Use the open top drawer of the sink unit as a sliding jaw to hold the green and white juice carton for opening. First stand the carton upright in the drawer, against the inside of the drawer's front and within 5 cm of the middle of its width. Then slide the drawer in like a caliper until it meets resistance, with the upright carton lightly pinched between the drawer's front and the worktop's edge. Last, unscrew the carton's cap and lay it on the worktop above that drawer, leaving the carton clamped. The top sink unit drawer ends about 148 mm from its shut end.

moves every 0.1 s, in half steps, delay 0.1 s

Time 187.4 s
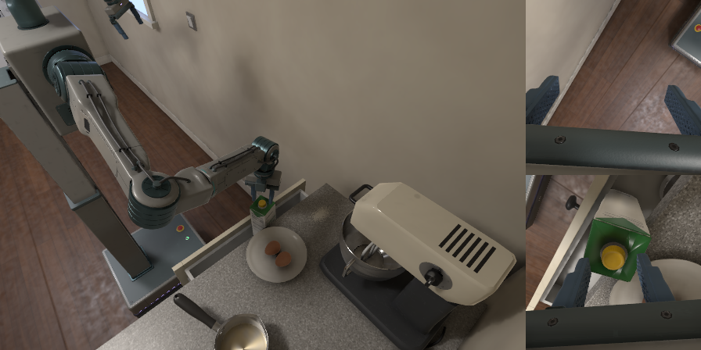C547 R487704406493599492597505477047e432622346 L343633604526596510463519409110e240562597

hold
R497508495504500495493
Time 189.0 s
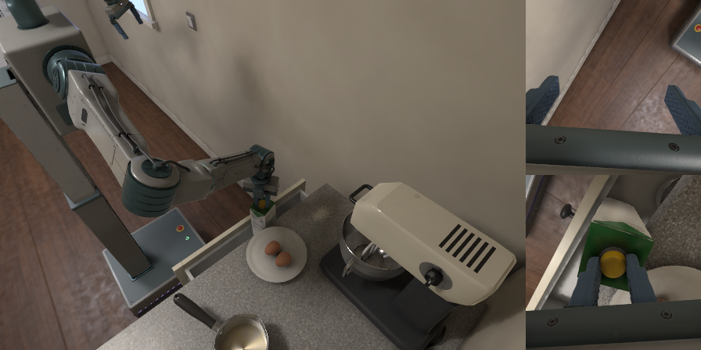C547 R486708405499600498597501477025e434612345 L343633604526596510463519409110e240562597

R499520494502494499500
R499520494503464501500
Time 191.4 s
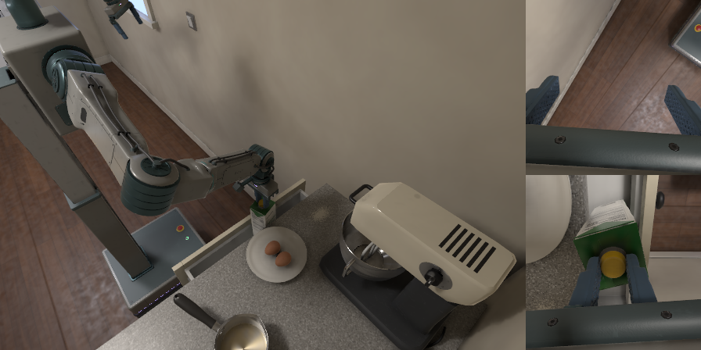C547 R487708406500600499418500557025e435610346 L343633604526596510463519409110e240562597

R497504495499358503500
R497504495499358503500
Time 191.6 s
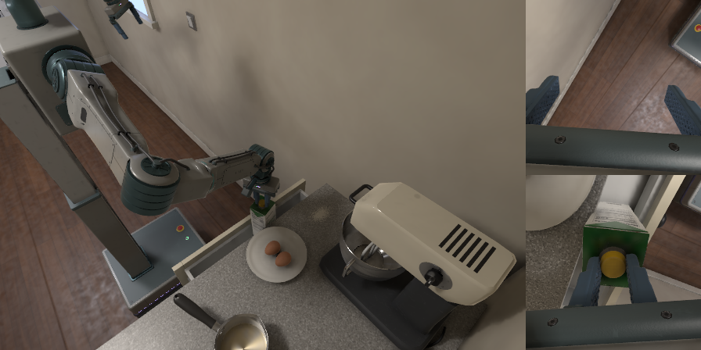C547 R487708406499600499402499521025e435611346 L343633604526596510463519409110e240562597

R497502495500358500500
R497502495500358500500
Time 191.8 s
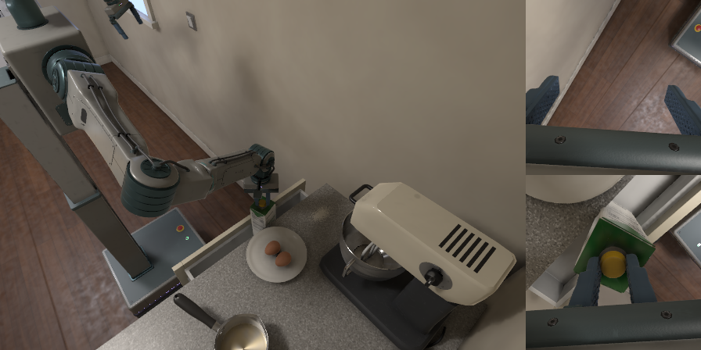C547 R487708406499600499400499491025e434611346 L343633604526596510463519409110e240562597

R497500495501358502500
R498498497501358502500
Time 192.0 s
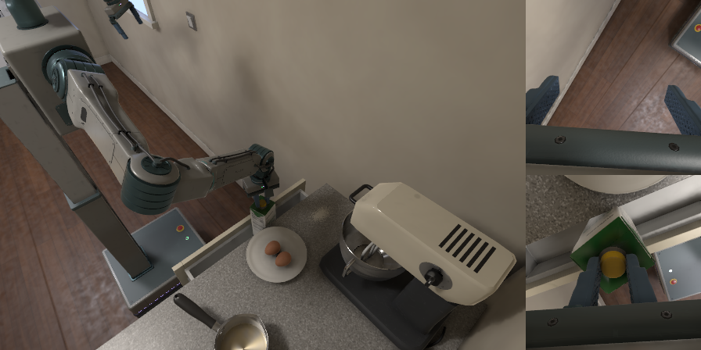C547 R486708406499600499411499454025e435610346 L343633604526596510463519409110e240562597

R498498497501358502500
R498496497501358502500
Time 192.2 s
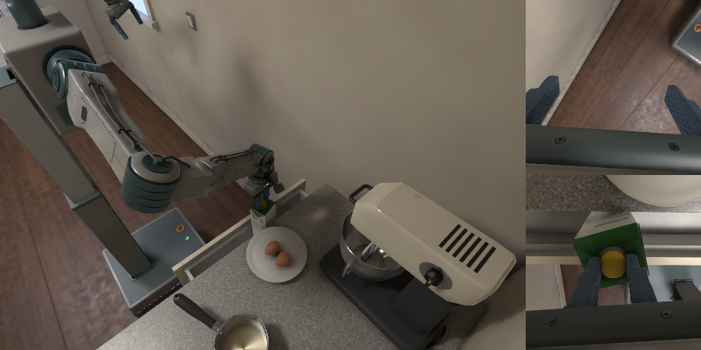C547 R486708406499600499444498417025e436608346 L343633604526596510463519409110e240562597

R498494497501360502500e523454514
R498494497501364502500e534432524
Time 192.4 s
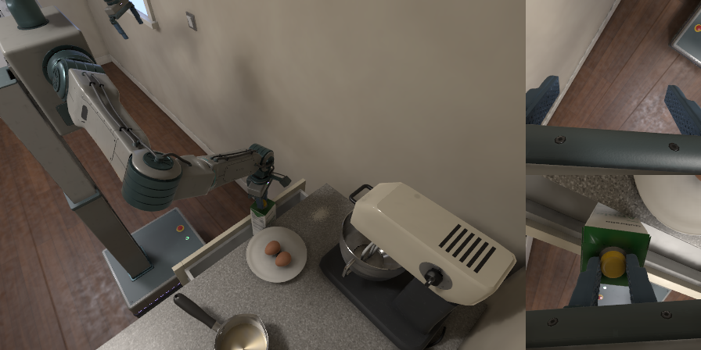C547 R487707406500600499481499402025e437606347 L343633604526596510463519409110e240562597

R496492498499370503500
R497494499501402502500
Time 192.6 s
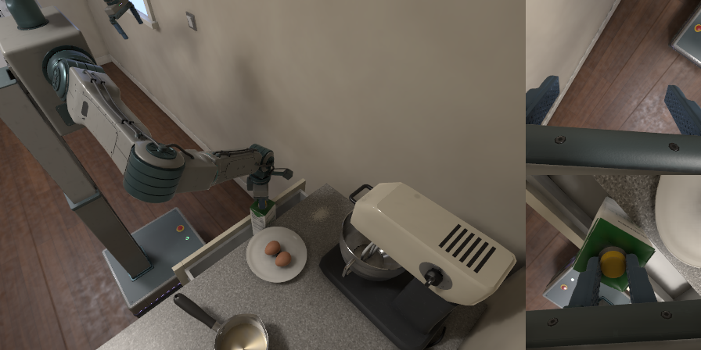C547 R486707405499600499518499402025e440600349 L343632604526596510463519409110e240562597

R497494499501442502500e516474514
Re510484508
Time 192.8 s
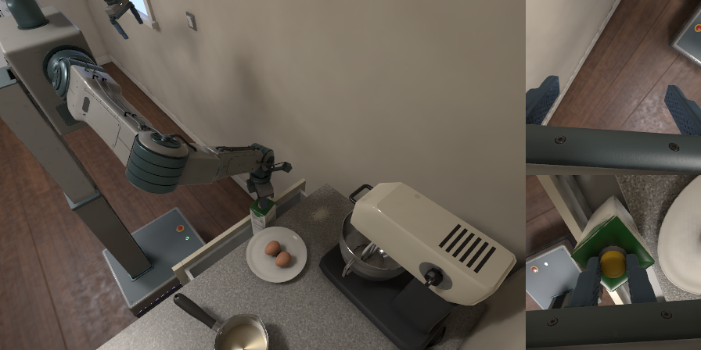C547 R486707406499600499539499408025e441598350 L343633604526596510462519409110e240562597

Re507486507
Re504496502
